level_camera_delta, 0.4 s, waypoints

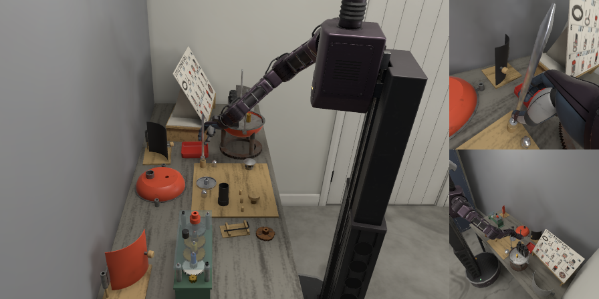R -68 840 1434, -39 89 -24, -53 0 85, 24, tips 13 21 104, 20 58 105, 5 57 105, -9 34 55, -18 32 50. Base. Camera 983, 1 52 85, 100 -3 0

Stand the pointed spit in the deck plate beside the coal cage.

R500500500500500500487t500506500i500495500m500491500r500499499l500501500 B500500500
